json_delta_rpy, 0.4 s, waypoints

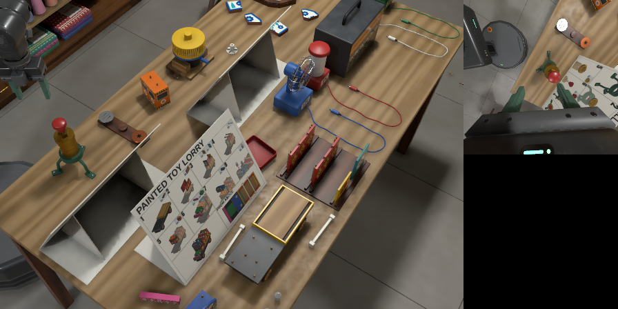R 433 -173 327, 0 -1 -100, 100 -7 1, 66. Base. Camera 887 -1203 1379, 6 59 -80, 100 -9 0

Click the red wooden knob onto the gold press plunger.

{"arm": {"position": {"x": -3.4, "y": 2.1, "z": 2.0}, "rotation": {"roll": 0.1, "pitch": 0.3, "yaw": -0.1}}, "base": {"forward": 0.0, "left": 0.1, "turn_left": 0.0}}
